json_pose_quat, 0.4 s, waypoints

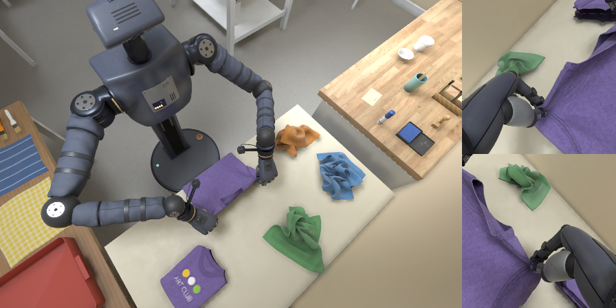R 562 -127 909, -5 10 -99, 93 37 -1, 0, tips 16 40 125, 21 51 126, 8 50 127, -12 47 122, -28 49 109. L 563 136 909, -5 -11 -99, -93 37 0, 0, tips 15 -40 125, 21 -50 125, 8 -51 127, -12 -47 121, -28 -49 109. Base. Camera 684 -140 1839, -29 26 -92, 63 78 2
{"right": {"position": [0.562, -0.127, 0.909], "rotation": [0.048, -0.561, -0.826, -0.030], "gripper": 0.000, "thumb": [0.016, 0.040, 0.125], "index": [0.021, 0.051, 0.126], "middle": [0.008, 0.050, 0.127], "ring": [-0.012, 0.047, 0.122], "little": [-0.028, 0.049, 0.109]}, "left": {"position": [0.563, 0.136, 0.909], "rotation": [0.052, 0.559, -0.827, 0.032], "gripper": 0.000, "thumb": [0.015, -0.040, 0.125], "index": [0.021, -0.050, 0.125], "middle": [0.008, -0.051, 0.127], "ring": [-0.012, -0.047, 0.121], "little": [-0.028, -0.049, 0.109]}, "base": [0.000, 0.000, 0.000]}

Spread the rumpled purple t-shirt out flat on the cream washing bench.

{"right": {"position": [0.614, -0.128, 0.890], "rotation": [0.045, -0.565, -0.824, -0.029], "thumb": [0.020, 0.076, 0.105], "index": [0.019, 0.027, 0.115], "middle": [0.005, 0.038, 0.120], "little": [-0.028, 0.050, 0.109]}, "left": {"position": [0.614, 0.135, 0.890], "rotation": [0.047, 0.563, -0.825, 0.032], "thumb": [0.020, -0.078, 0.104], "index": [0.018, -0.028, 0.115], "middle": [0.005, -0.038, 0.120]}}
